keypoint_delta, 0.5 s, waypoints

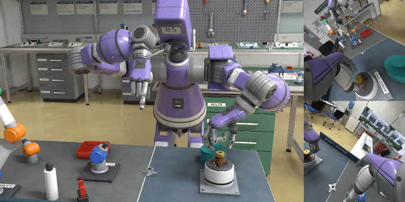R -28 307 1029, 0 100 0, -14 0 -99, 72, tips 15 -12 123, 15 105 124, 6 44 75, -10 40 66. L 206 427 935, 0 100 1, 100 0 -1, 36, tips 15 -22 124, 24 -72 125, 6 -73 125, -10 -41 66. Base. Camera 558, 0 29 96, 100 1 0

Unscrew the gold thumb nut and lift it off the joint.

R500500500501500505500500496t500500500i500500500m500500500r500500500 L500509499506499499497500499t500500500i500501500m500500500r500500500 B500500500
